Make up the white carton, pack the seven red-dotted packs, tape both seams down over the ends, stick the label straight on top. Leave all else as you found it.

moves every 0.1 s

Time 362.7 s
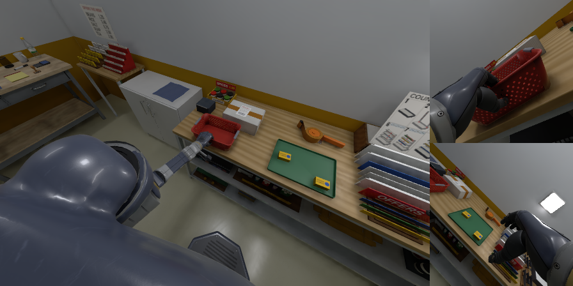C552 R631595260507593537518462591084t515497625i521596625m504596625r487596621l473596607e589602165 L499679398529582549459557429006t515469624i520447625m505448623r488450621l471411609e437625292 E531552

Lt500506499i500488500m500489501r499490500l501496498
Lt500515500i500480500m500484502r499482501l499487494
Lt500522500i500477500m500475502r499473501l499488495
Lt500519500i500478500r500475501l500491496
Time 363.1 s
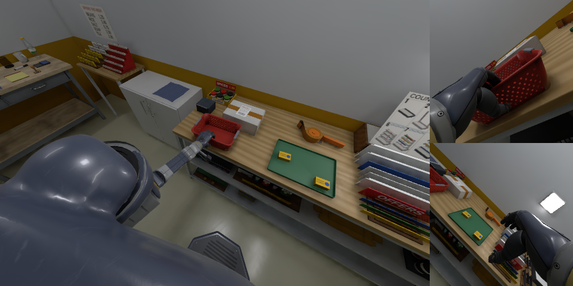C552 R631596260507593537518462591084t515497625i521596625m504596625r487596621l473596607e589602165 L499679398529582550459558429046t515486625i520424625m504426625r487426622l471401605e437625292 E531552

Lt500509500m500484500l502496498
Lr501492499l501496498
hold
hold
hold
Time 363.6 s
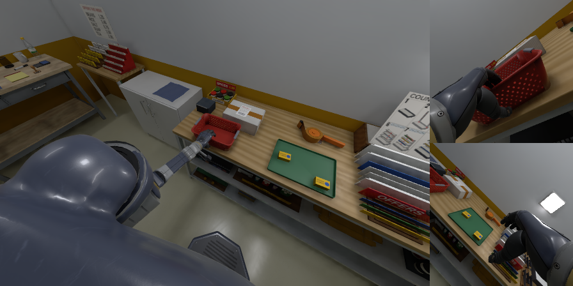C552 R631595260507593537518462591084t515497625i521596625m504596625r487596621l473596607e589602165 L499679398529582550459558429062t514492624i520414625m504414625r488414621l472397603e437625292 E531552

Ll500501500
Ll500502501
Ll500503501
Ll500502501
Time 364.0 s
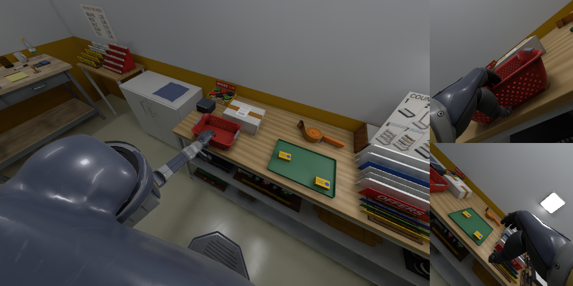C552 R631595260507593537518462591084t515497625i521596625m504596625r487596621l473596607e589602165 L499679398529582550459558429062t514492624i520414625m504414625r488414621l473402606e437625292 E531552

Ll500502501
Ll500502501
Ll500503501
Ll500504502
L500492499l500505502
L500480499l500505502
L498468499
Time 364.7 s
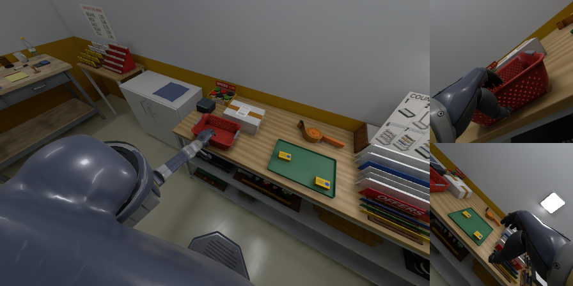C552 R631596260507593537518462591084t515497625i521596625m504596625r487596621l473596607e589602165 L499675398529582550459558429062t514492624i520414625m504414625r488414621l473410609e435624292 E531552

L497459498l499500500
L493455493
L488457487
L483461481
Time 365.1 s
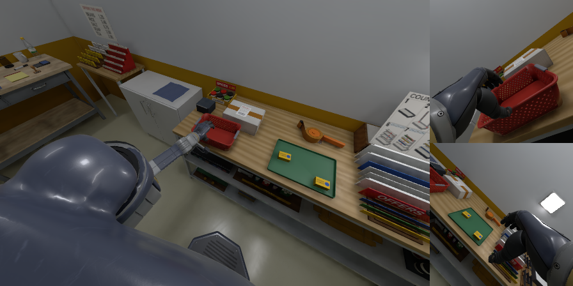C552 R631596260507593537518462591084t515497625i521596625m504596625r487596621l473596607e589602165 L496657395529582550459558429062t514492624i520414625m504414625r488414621l472412610e422617291 E531552

L479463476l500498499
L477465474
L476466473
L479470477e469464489
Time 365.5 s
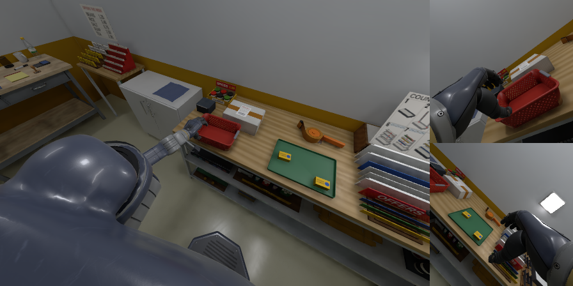C552 R631595260507593537518462591084t515497625i521596625m504596625r487596621l473596607e589602165 L487641384529582550459558429062t514492624i520414625m504414625r488414621l473413610e409606283 E531552

L484477483l499497499e471458501
L491486490e480466505
L497494496e492484504
Le498496502
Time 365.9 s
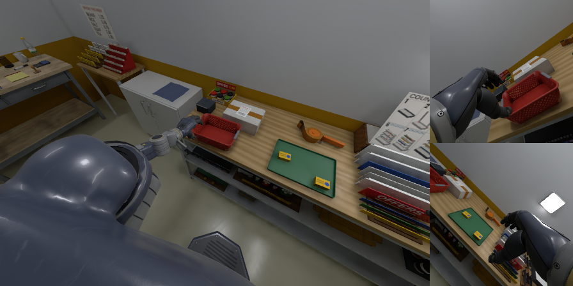C552 R631595260507593537518462591084t515497625i521596625m504596625r487596621l473596607e589602166 L482634379529582550459558429062t514492624i520414625m504414625r488414621l473413610e400593283 E531552

hold
hold
hold
hold
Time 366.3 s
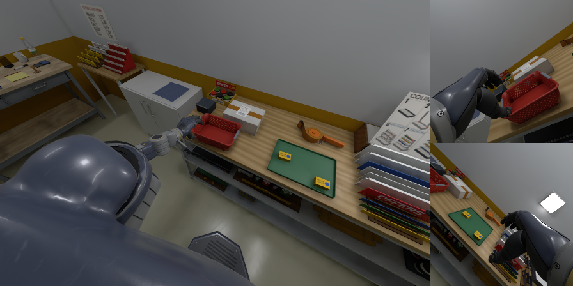C552 R631595260507593537518462591084t515497625i521596625m504596625r487596621l473596607e589602165 L482634379529582550459557429062t514492624i520414625m504414625r488414621l473413610e400593283 E531552

hold
hold
hold
hold
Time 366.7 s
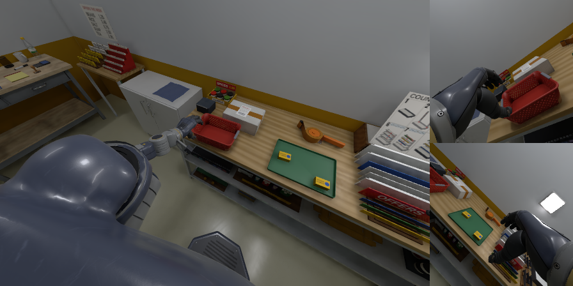C552 R631595260507593537518462591084t515497625i521596625m504596625r487596621l473596607e589602165 L482634379529582550459557429062t514492624i520414625m504414625r488414621l473413610e400593283 E531552

done
